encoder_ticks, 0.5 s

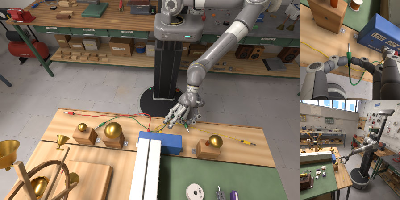R joints -70 77 -54 125 147 39 -35, 615 88 54, 66 -12 -74, 18 -94 30, 7, tips 0 -18 158, 30 99 175, 0 12 160, -30 101 174. Torso joints 908. Base. Camera 999 -62 760, -60 -6 -80, -8 100 -1
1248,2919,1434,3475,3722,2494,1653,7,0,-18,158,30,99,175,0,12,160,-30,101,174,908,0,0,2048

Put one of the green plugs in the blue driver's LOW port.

1173,2986,1443,3374,3778,2044,1911,0,0,-6,151,30,97,175,0,-6,149,-30,99,175,910,0,0,2048
